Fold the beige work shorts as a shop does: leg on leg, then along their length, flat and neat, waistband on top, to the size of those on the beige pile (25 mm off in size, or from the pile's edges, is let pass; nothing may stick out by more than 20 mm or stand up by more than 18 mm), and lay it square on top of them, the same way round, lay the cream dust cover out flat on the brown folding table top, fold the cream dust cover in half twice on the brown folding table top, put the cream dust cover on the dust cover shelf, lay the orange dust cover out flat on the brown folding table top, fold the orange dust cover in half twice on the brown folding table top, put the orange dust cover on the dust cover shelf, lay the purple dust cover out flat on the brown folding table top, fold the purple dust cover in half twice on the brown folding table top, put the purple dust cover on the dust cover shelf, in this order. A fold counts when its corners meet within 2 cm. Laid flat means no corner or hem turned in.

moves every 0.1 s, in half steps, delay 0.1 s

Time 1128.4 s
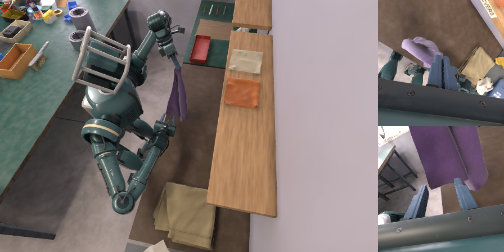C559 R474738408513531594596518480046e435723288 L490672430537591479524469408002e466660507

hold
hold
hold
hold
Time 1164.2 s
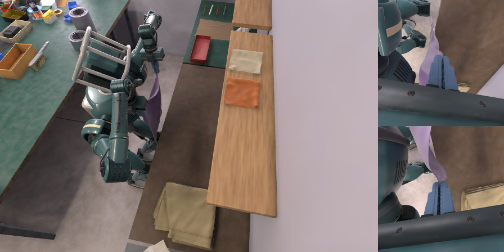C559 R447698382517598511597485482002e441669305 L459699452511598484598486483002e450673531

hold
hold
hold
hold
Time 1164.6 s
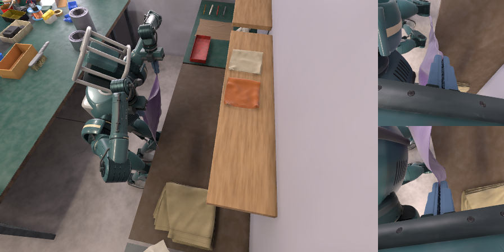C559 R447698382517598511597485482002e441669305 L459699452511598484598486483002e450673531

hold
R498512501500500504500 L499510503501500502500
R498526501500500507500 L499524503503500505500
R500542500497500511500 L499540503505498509500
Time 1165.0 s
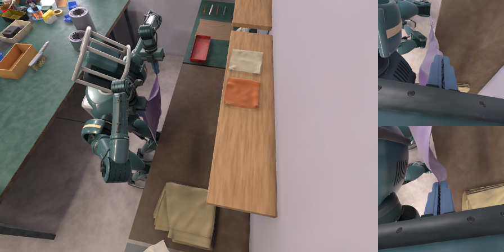C559 R447701383514598511598488483002e442670304 L459701452509598485598488483002e451674531

R501550497498500513500 L502548503506498510500
R502554499498500513500 L502552503506500510500e506510503
R502554499499500510500 L502552503506500510500
R503556501498500508500 L502554503507500508500
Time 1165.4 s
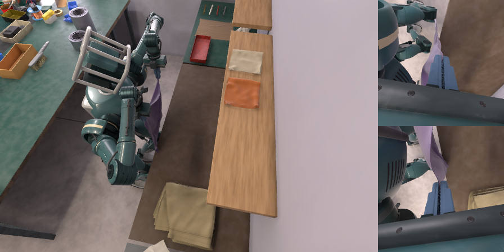C559 R447713382505599509598496483002e445675304 L459712453502599489599497483002e453677532

R506556499498500508500e512522497 L506554499506500506500
R514552496497500506500 L515552498
R522548494497500502500 L524550498503500501500
R529546495496500500500 L530546496504500500500
